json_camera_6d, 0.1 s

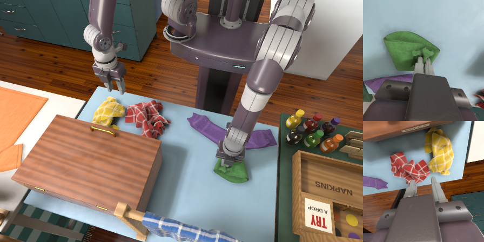R -245 -121 831, -1 54 84, -96 -24 14, 39. L 174 163 872, -1 55 83, -97 -20 12, 7. Base. Camera 1657, 1 -55 -84
{"right": {"position": [-0.245, -0.121, 0.831], "rotation": [-0.277, 0.804, -0.526, -0.961, -0.240, 0.139], "gripper": 0.039}, "left": {"position": [0.174, 0.163, 0.872], "rotation": [-0.231, 0.809, -0.541, -0.973, -0.200, 0.117], "gripper": 0.007}, "base": [0.000, 0.000, 0.000]}

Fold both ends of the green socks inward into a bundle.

{"right": {"position": [-0.245, -0.121, 0.831], "rotation": [-0.277, 0.804, -0.526, -0.961, -0.240, 0.140], "gripper": 0.039}, "left": {"position": [0.167, 0.161, 0.872], "rotation": [-0.233, 0.808, -0.541, -0.972, -0.201, 0.118], "gripper": 0.039}, "base": [0.000, 0.000, 0.000]}
